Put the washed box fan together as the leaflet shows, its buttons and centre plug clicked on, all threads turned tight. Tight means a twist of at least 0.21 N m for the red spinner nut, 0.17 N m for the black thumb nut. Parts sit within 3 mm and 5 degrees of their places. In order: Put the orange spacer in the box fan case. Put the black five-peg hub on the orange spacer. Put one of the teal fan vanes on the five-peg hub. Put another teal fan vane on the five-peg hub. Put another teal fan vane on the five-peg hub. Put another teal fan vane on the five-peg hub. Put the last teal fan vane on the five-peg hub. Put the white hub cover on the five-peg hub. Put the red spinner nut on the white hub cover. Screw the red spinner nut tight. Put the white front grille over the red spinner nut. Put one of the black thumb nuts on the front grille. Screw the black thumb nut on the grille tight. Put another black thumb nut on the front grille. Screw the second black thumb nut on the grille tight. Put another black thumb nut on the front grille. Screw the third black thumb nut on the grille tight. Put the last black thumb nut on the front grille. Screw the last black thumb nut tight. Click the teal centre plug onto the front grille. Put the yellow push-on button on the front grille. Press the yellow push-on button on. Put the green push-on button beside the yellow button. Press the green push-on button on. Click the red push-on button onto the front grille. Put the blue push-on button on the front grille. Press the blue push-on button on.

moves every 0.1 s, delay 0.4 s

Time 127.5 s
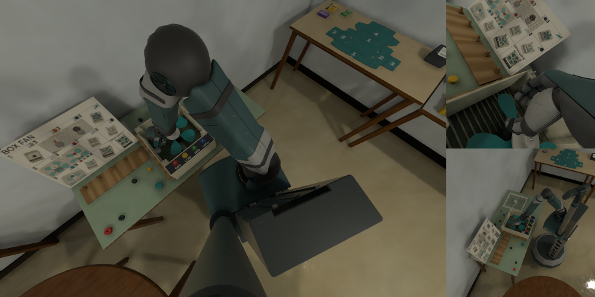C570 R414674322500600501408500540038t515521624i524574625m506574625e479544297

R471501446500488501500
R471503446500488501500
R472505446499489500500
R473508446499489500500
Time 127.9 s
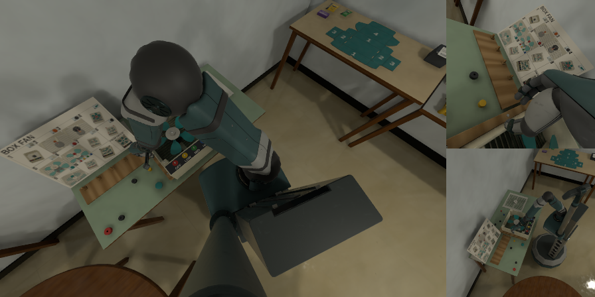C570 R402672300501600500402500521040t515520624i524574625m506575625e476544288

R473509447500489501500
R473511448500490501500
R473512448499491500500
R473513448499491500500
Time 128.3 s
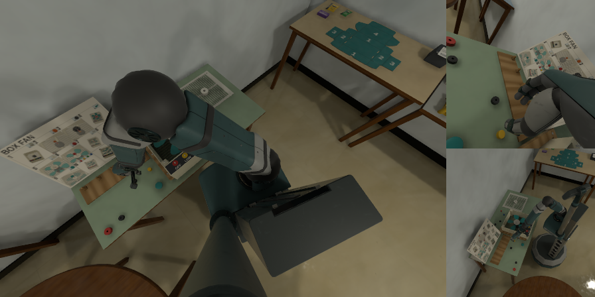C570 R391673279501600500400500504040t515520624i524574625m506575625e470548279

R473513448500491501500
R473513448500492501500
R474512449499493501500
R474512449499493501500
